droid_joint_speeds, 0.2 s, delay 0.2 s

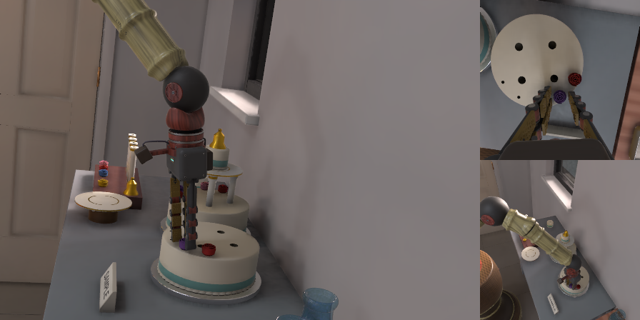R joints 55 26 25 80 8 43 -50, 435 -536 116, 13 -3 -99, -19 -98 0, 34. Torso joints 248. Base. Camera -105 -1398 509, 58 78 -22, 81 -56 15

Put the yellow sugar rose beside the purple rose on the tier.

[-0.12, -0.26, 0.05, 0.25, -0.03, -0.06, 0.27, 0.74, 0.000, 0.000, 0.000, 0.00]
